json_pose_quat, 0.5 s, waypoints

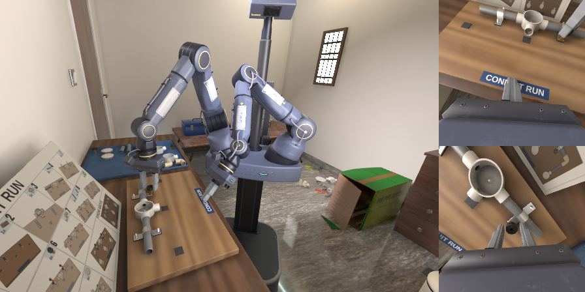R 434 -359 59, 0 0 -100, 0 -100 0, 34. L 414 -149 36, 50 -46 -73, -67 -74 1, 0. Base. Camera 1002 16 478, -91 -19 -36, -22 98 4
{"right": {"position": [0.434, -0.359, 0.059], "rotation": [0.002, -1.000, 0.002, -0.001], "gripper": 0.034}, "left": {"position": [0.414, -0.149, 0.036], "rotation": [0.135, 0.869, -0.333, 0.339], "gripper": 0.000}, "base": [0.000, 0.000, 0.000]}

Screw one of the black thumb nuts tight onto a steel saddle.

{"right": {"position": [0.434, -0.358, 0.059], "rotation": [0.003, -0.970, -0.243, 0.000]}, "left": {"position": [0.409, -0.143, 0.018], "rotation": [0.124, 0.878, -0.337, 0.318]}}
